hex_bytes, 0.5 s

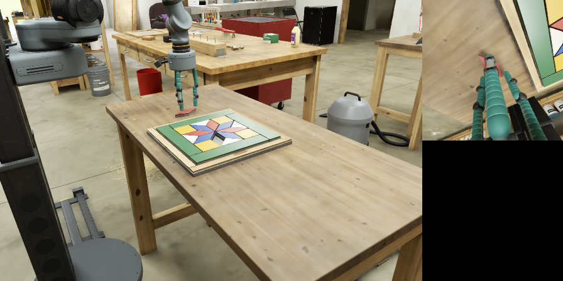R -115 406 1195, 0 100 0, 65 0 -76, 60. Base. Camera 451, -2 43 90, 100 4 0

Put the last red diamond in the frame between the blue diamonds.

8037F78257FF7F47F7887800800800
